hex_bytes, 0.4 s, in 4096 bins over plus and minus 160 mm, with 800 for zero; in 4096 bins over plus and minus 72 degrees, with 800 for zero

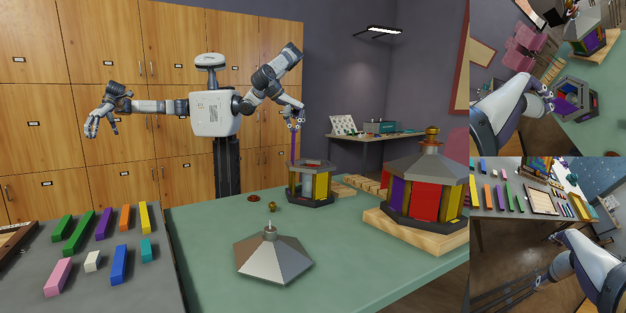R -575 86 971, 0 100 0, -35 0 -94, 96, tips 15 -12 123, 21 106 124, 4 106 125, -13 107 122, -28 104 102. L 225 80 846, 7 99 12, -100 7 2, 0, tips 16 -37 124, 24 -51 126, 7 -52 125, -10 -43 56, -22 -42 51. Base. Camera 368, -1 21 98, 100 4 0

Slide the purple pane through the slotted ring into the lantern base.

80080080080080080000080080080080080080080080080080080080080080080083E80C83A8008097FFFFF800800800800800800800800800800800800800800800800800800
